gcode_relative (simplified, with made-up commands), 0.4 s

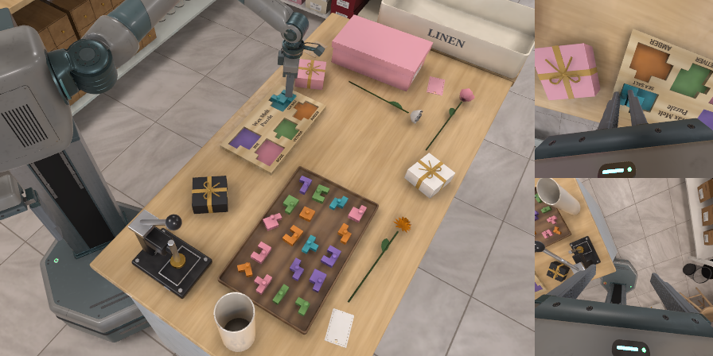R 520 2 401, 0 0 -100, 0 -100 0, 128. L 60 821 35, -2 -2 -100, 84 -55 0, 20. Base. Camera 1048 244 1142, -51 25 -82, 45 89 0

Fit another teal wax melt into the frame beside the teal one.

T1 G91 G1 X-0.2 Y-0.3 Z0.1
T2 G91 G1 X4.0 Y-33.7 Z11.0 A0.9 B-0.3 C-0.1 S23.7
